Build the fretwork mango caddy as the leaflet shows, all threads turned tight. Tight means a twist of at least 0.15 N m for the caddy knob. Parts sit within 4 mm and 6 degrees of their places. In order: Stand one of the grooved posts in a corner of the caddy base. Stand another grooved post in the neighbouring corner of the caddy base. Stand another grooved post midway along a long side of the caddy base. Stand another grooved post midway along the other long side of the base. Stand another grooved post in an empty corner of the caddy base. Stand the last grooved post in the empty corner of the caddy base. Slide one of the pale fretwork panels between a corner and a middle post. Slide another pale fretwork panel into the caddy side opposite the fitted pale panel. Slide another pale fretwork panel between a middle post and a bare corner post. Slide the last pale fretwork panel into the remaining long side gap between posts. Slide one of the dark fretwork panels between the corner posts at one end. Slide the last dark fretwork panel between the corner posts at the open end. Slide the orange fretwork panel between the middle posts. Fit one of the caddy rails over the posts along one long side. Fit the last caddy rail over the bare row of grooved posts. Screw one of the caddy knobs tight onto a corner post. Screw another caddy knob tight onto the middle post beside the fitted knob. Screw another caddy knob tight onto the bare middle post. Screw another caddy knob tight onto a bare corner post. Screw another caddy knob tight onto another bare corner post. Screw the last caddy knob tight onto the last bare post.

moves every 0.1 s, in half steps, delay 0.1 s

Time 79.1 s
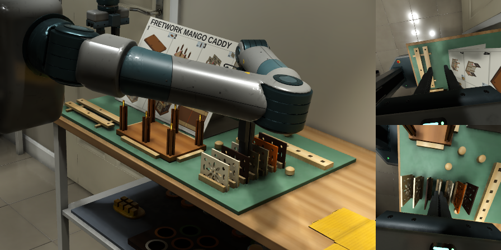C522 R542666622501600500574500567003e548599537 L441644730500600500574500567038e360580757

R485414512
R472394528
R454388548e516454565
R439392565e517452588
R424406580e515456609
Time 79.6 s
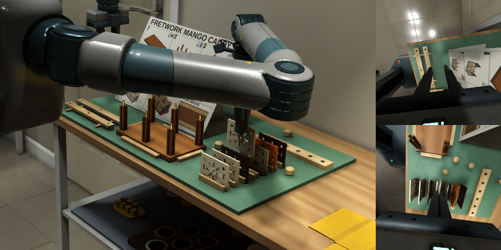C522 R538650626501600500574499567003e549594541 L441644730500600500574500567038e360580756

R415420589e512462624
R409434597e504464633
R405446599e498466637
R403456603e490446635
R401464606e482446637
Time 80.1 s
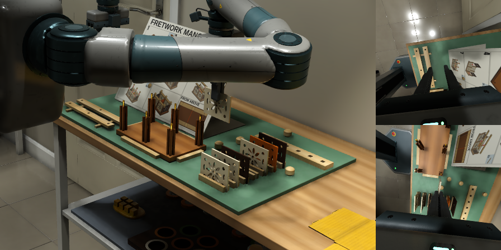C522 R522636645501600499574500567003e551585565 L441644730500600500574500567038e360580757

R400472608e475456638
R399480607e467472641
R399488607e460486640
R399496607e453490636
R403508603
